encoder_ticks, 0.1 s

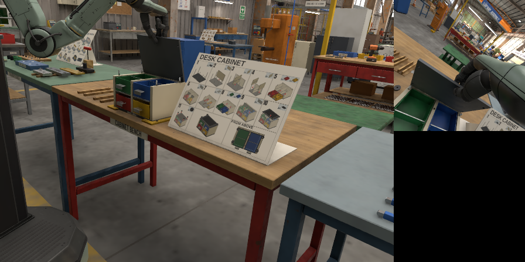R joints -28 17 118 31 -90 -28, 502 374 1159, 11 25 -96, 34 90 27, 4, tips 19 43 148, 30 65 150, 8 66 150, -13 52 68. Torso joints 793. Base. Camera 1143 -727 1233, -35 87 -34, 92 39 6
1727,2243,3395,2399,1021,1728,4,19,43,148,30,65,150,8,66,150,-13,52,68,793,0,0,2048

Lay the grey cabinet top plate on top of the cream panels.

1779,2166,3432,2487,1110,1676,0,20,59,143,28,57,147,8,57,146,-13,52,68,794,0,0,2048
